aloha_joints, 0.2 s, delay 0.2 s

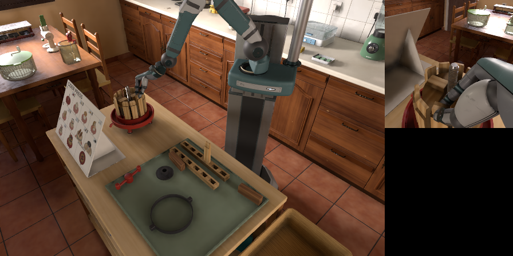R joints 69 34 121 -23 52, 302 -518 1019, 57 -14 -81, -30 -95 -4, 0, tips 15 34 125, 16 53 126, 6 44 66. Torso joints 748. Base. Camera 1263 148 1715, -72 -28 -63, -35 94 -2
[1.196, 0.598, 2.113, -0.403, 0.906, 0.00, 0.015, 0.034, 0.125, 0.016, 0.053, 0.126, 0.006, 0.044, 0.066, 0.748, 0.000, 0.000, 0.000]

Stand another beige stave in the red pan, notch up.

[1.193, 0.623, 2.110, -0.426, 0.908, 0.00, 0.016, 0.042, 0.123, 0.017, 0.049, 0.125, 0.006, 0.044, 0.066, 0.748, 0.000, 0.000, 0.000]
